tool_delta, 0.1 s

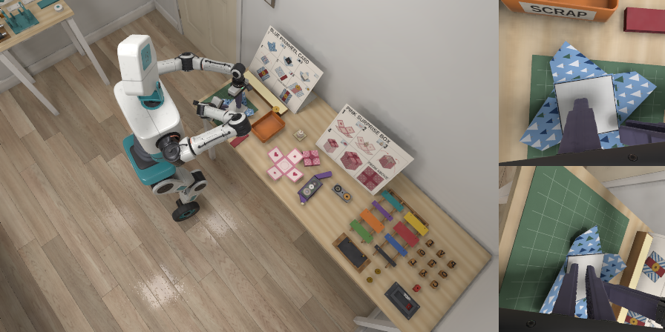R -69 1588 1000, 39 76 53, 45 -66 60, 13. L 9 1602 1027, 2 98 -18, -59 -13 -79, 0. Base. Camera 1634, 4 93 38, 100 -4 0

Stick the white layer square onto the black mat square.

R484507519496500500487 L539499481501505500501
